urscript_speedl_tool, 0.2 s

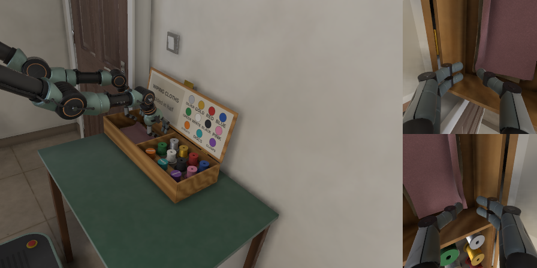R -113 651 1094, 30 90 33, 67 -44 59, 24, tips 0 -21 146, 12 20 147, -12 20 147. L -249 650 1245, 36 90 25, -67 44 -60, 24, tips 0 21 145, 12 -21 146, -12 -20 147. Base. Camera 736, 6 50 86, 99 -13 0

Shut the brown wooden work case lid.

speedl(in_tool([0.006, -0.036, -0.098, 0.38, 0.07, 0.00]), a=5) # right
rq_move(205) # right
set_thumb([0.000, 0.000, 0.000]) # right
set_index([0.000, 0.000, 0.000]) # right
set_middle([0.000, 0.000, 0.000]) # right
speedl(in_tool([0.005, 0.035, -0.100, -0.42, 0.04, -0.01]), a=5) # left
rq_move(205) # left
set_thumb([0.000, 0.000, 0.000]) # left
set_index([0.000, 0.000, 0.000]) # left
set_middle([0.000, 0.000, 0.000]) # left
set_base([0.000, 0.000, 0.00])
